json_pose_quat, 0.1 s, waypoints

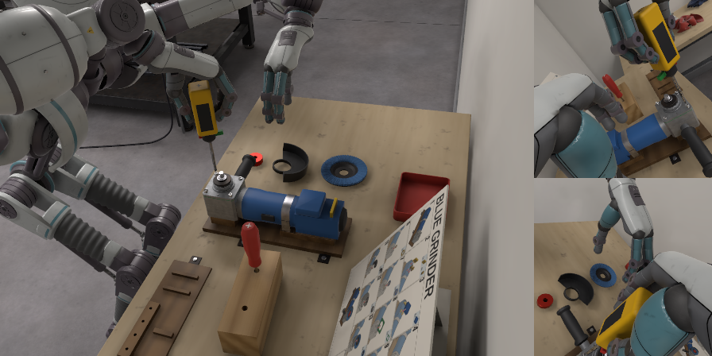R 521 -167 271, 0 1 -100, 91 42 0, 35, tips 22 30 153, 34 86 154, 9 86 154. L 652 -51 221, -2 -20 -98, 2 98 -20, 86, tips 21 -5 153, 34 -111 155, 9 -111 154. Base. Camera 908 -952 817, -25 72 -65, 96 25 -9
{"right": {"position": [0.521, -0.167, 0.271], "rotation": [0.004, -0.540, -0.841, -0.003], "gripper": 0.035, "thumb": [0.022, 0.030, 0.153], "index": [0.034, 0.086, 0.154], "middle": [0.009, 0.086, 0.154]}, "left": {"position": [0.652, -0.051, 0.221], "rotation": [0.007, -0.008, -0.995, 0.103], "gripper": 0.086, "thumb": [0.021, -0.005, 0.153], "index": [0.034, -0.111, 0.155], "middle": [0.009, -0.111, 0.154]}, "base": [0.000, 0.000, 0.000]}

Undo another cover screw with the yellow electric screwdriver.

{"right": {"position": [0.535, -0.163, 0.276], "gripper": 0.020, "thumb": [0.027, 0.076, 0.136], "index": [0.031, 0.062, 0.147], "middle": [0.007, 0.064, 0.144]}, "left": {"rotation": [0.006, -0.008, -0.995, 0.102], "index": [0.034, -0.112, 0.155], "middle": [0.009, -0.112, 0.155]}}
